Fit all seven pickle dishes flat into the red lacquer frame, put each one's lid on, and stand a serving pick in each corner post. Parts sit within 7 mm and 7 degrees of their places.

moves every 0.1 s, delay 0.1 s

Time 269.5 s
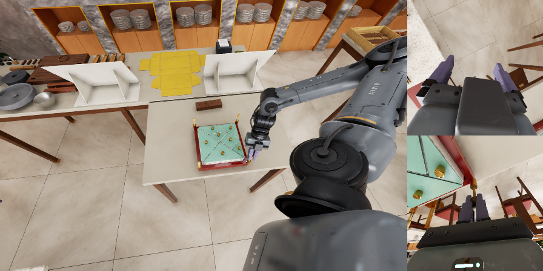C559 R553666322495593463599500486011e610551334 L334621259456587524549500587094e430607202 E439558

R500501500500500500515
hold
hold
hold
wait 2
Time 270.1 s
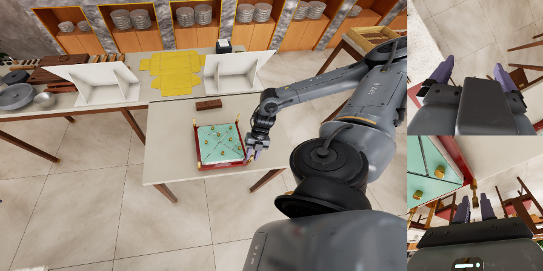C559 R553666322495593463599500486026e610551334 L334621259456587524549500587094e430607202 E439558

R500497500
R500492500
R500481500500500500534e507495491
R500468500e512490485
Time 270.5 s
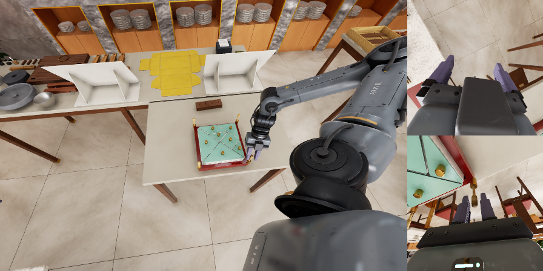C559 R553664322495593463599500486026e611550333 L334621259456587524549500587094e430607202 E439558

R500460500e515489481
R500459500
R504467501
R510480503
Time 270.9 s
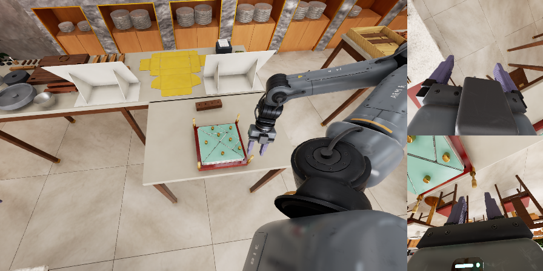C559 R554647323494593463599500486057e618544324 L334621259457587525549500587094e430607202 E439558

R519491506
R530497509
R530500509
R521500506
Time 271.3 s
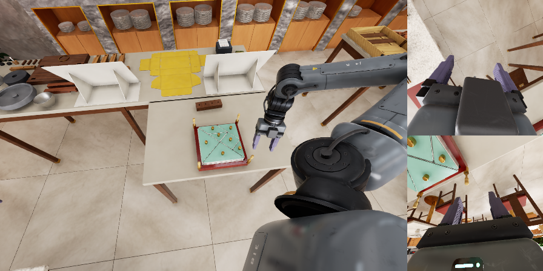C559 R562643325495593463599500486060e621540318 L334621259457587525549500587094e430607202 E439558

R511500503
hold
hold
hold
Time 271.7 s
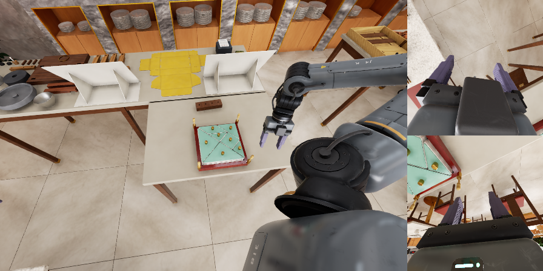C559 R568643327494593463599500486060e622538315 L334621259456587525549500587094e430607202 E439558

hold
hold
hold
hold
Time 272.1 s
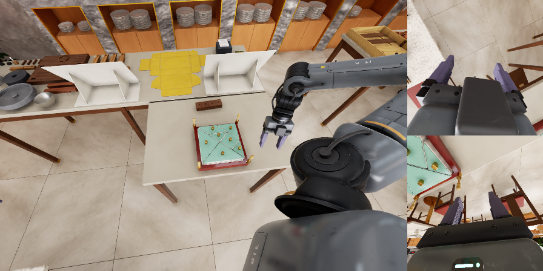C559 R568643327495593463599500486060e622538315 L334621259456587524549500587094e430607202 E439558

hold
hold
hold
hold
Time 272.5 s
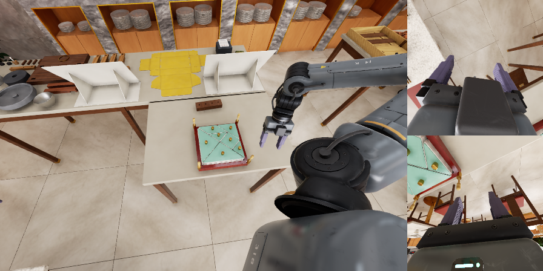C559 R568643327495593463599500486060e622538315 L334621259456587524549500587094e430607202 E439558

done
